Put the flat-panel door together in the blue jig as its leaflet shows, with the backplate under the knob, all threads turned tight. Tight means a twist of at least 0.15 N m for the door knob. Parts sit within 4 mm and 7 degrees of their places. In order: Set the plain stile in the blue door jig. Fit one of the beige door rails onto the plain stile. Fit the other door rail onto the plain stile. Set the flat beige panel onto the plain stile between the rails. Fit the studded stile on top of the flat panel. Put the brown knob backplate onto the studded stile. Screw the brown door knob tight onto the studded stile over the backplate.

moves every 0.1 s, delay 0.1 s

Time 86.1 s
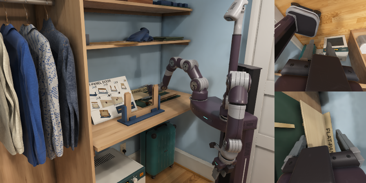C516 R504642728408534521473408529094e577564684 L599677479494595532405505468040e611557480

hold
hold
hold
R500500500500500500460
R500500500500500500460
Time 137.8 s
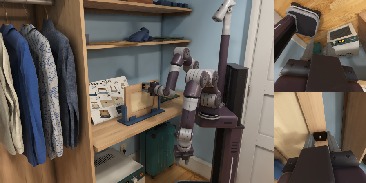C516 R509598629431499572500400499043e573538610 L558677505503594533400505494040e571557504

R520498481499499500504
R519490477499495501500
R511481481498490501500
R499474488496486501500
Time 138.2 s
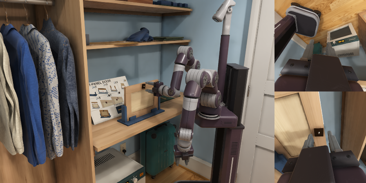C516 R515596621427500568501400500047e578537607 L558677505503594533400505494040e571557504

R490470494495483502500
R486469498494482502500
R486470500493483501500
R486471503491483501500
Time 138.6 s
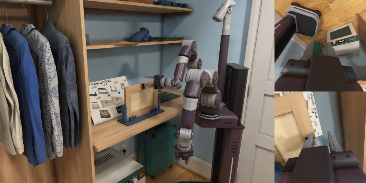C516 R511584618413503549502400509047e586528618 L558677505503594533400505494040e571557504

R485472506490483501500
R483474514489484499500
R481477523488486498500
R481483535487490497500
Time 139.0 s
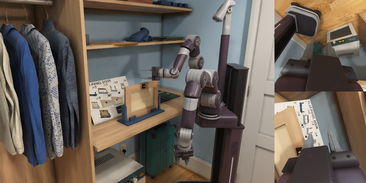C516 R503573622404508526498403523047e596520635 L558677505503594533400505494040e571557504

R482490544488493495500
R484500549490496493500
R488510550492499491500
R491521549493500487500
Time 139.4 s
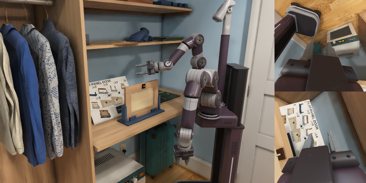C516 R495570640403518515488408537047e605518645 L558677505503594533400505494040e571557504

R493529546494501485500
R498536544495502483500
R503539542495503482500
R508540541496506482500
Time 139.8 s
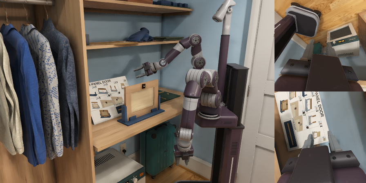C516 R493583658409540513469416545047e602518647 L558677505503594533400505494040e571557504

R511539540497508482500
R513538537497508482500
R515539535497508481500
R517539531497507482500
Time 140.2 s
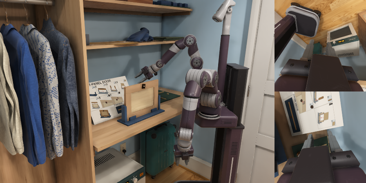C516 R497599673424563518453429552047e595520650 L558677505503594533400505494040e571557504

R518539527497506482500
R520538522496506482500
R521537518495505482500
R521536513494505482500
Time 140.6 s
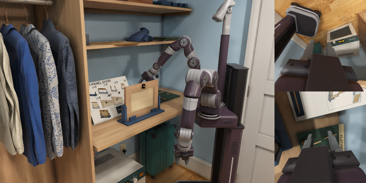C516 R504616682445581519441446560047e586522654 L558677505503595533400505494040e571557504

R520535509494505482500
R520534506494505482500
R521532503495505482500
R520530502497506482500
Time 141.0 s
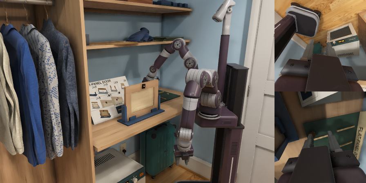C516 R513631685469594514434468568047e577526659 L558677505503595533400505494040e571557504

R519527502498506483500
R512516502499503490500
R505505501500501497500
hold
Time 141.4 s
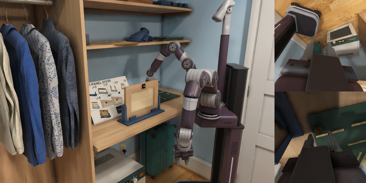C516 R518641686488599512434483573047e568532662 L558677505503595533400505494040e571557504

hold
R501499501500500500500
R500499501
hold
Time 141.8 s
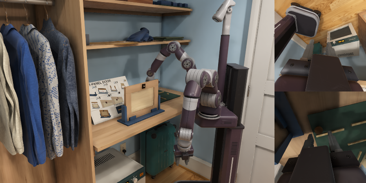C516 R519640686488599513434483573047e568532662 L558677505503595533400505494040e571557504

R501499500
hold
hold
hold
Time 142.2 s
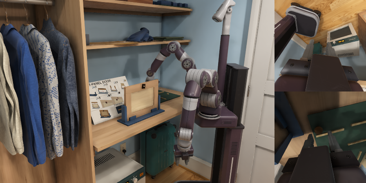C516 R519640686488599513434483573047e568532662 L558677505503595533400505494040e571557504

hold
hold
hold
hold
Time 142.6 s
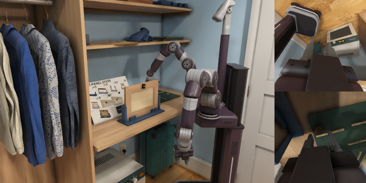C516 R518640686488599513434483573047e568532662 L558677505503595533400505494040e571557504

hold
hold
hold
hold
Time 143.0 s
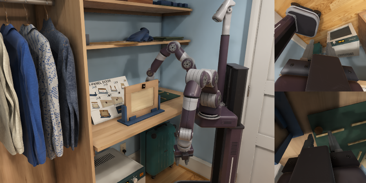C516 R518640686488599513434483573047e568532662 L558677505503595533400505494040e571557504

hold
hold
hold
hold
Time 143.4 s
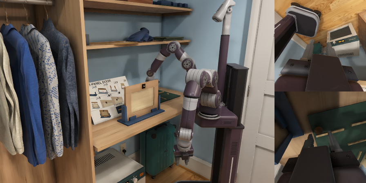C516 R518640686488599513434483573047e568532662 L558677505503595533400505494040e571557504

hold
hold
hold
hold
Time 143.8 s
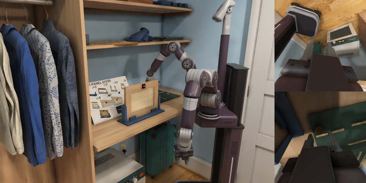C516 R518640686488599513434483573047e568532662 L558677505503595533400505494040e571557504

R501507500495500495500
R501515500490499490500
R500520500490499491500
R500520500494500495500
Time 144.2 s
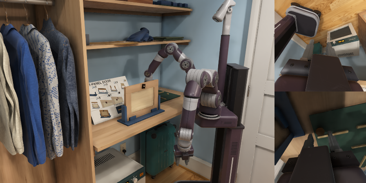C516 R518645686497600504432495574047e564535665 L558677505503595533400505494040e571557504

R501518500497500498500
R502516500
R502509500
R501503500
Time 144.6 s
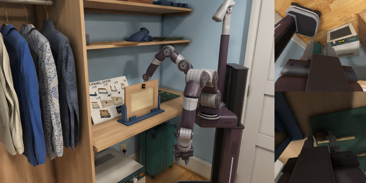C516 R519652686501600500432501573047e559541668 L558677505503595533400505494040e571557504

hold
hold
R501499500500500500460
R501499500500500500460
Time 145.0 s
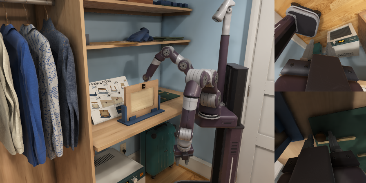C516 R518653686500600500432500574046e558541668 L558677505503595533400505494040e571557504

R501499500500500500468
hold
hold
hold
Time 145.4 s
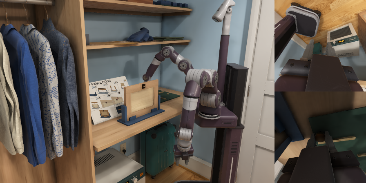C516 R518653685501600500432500573030e558541668 L558677505503595533400505494040e571557504

hold
hold
hold
hold
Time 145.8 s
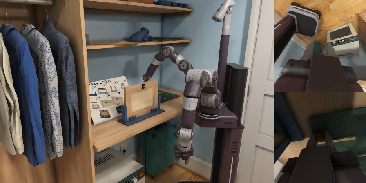C516 R518653685501600500432500574030e558541668 L558677505503595533400505494040e571557504

hold
hold
hold
hold
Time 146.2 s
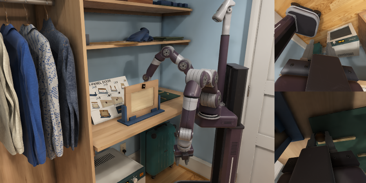C516 R518653685501600500432500574030e558541668 L558677505503595533400505494040e571557504

hold
hold
hold
hold
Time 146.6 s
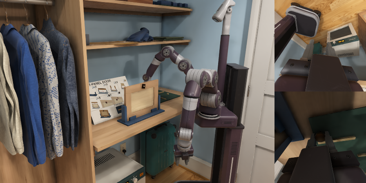C516 R518653685501600500432500574030e558541668 L558677505503595533400505494040e571557504

hold
hold
hold
hold
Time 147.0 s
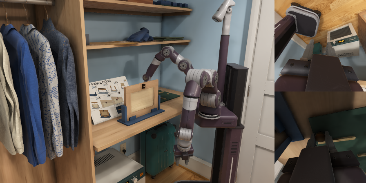C516 R518653685501600500432500574030e558541668 L558677505503595533400505494040e571557504

hold
hold
hold
hold
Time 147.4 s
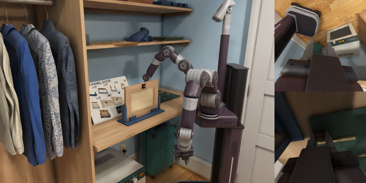C516 R518653685501600500432500574030e558541668 L558677505503595533400505494040e571557504

hold
hold
hold
hold
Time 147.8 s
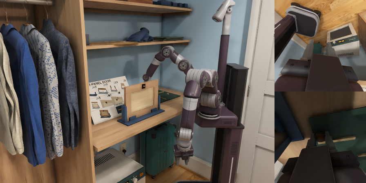C516 R518653685501600500432500574030e558541668 L558677505503595533400505494040e571557504

hold
hold
hold
hold
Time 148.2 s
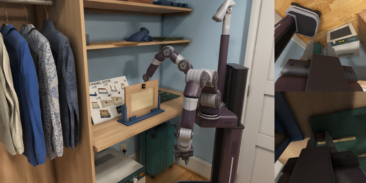C516 R518653685501600500432500574030e558541668 L558677505503595533400505494040e571557504

hold
hold
hold
hold
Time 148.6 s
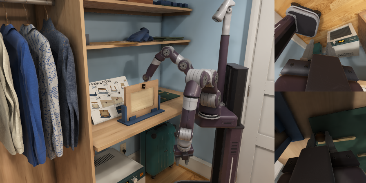C516 R518653685501600500432500574030e558541668 L558677505503595533400505494040e571557504

hold
hold
hold
hold
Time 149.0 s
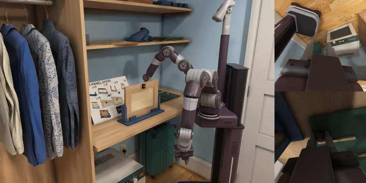C516 R518653685501600500432500574030e558541668 L558677505503595533400505494040e571557504

hold
hold
hold
hold
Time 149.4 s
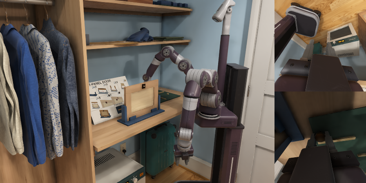C516 R518653685501600500432500574030e558541668 L558677505503595533400505494040e571557504

R500488501501500501500
R500477501502500502500
R499472501506500507500
R497472502509500511500
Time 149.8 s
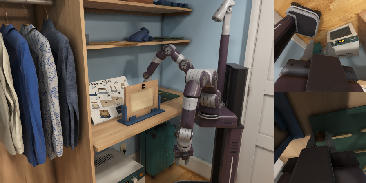C516 R518647686498600502432497574030e561538667 L558677505503595533400505494040e571557504

R491469499508500515500
R484466496505499517500
R480464495503498519500
R478463496503498519500
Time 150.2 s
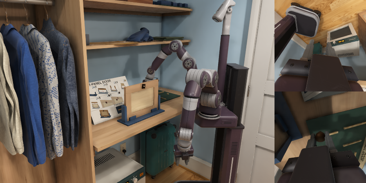C516 R513633685475596513435474572030e572529661 L558677505503595533400505494040e571557504

R480462497504498518500
R480461497505498518500
R480461494505497519500
R480460490505497519500
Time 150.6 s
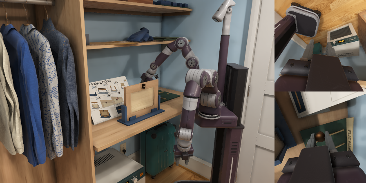C516 R504617683450585518443453567030e582524656 L558677505503595533400505494040e571557504

R482461486505496518500
R482461482504495518500
R483463477504494518500
R484463473504493518500
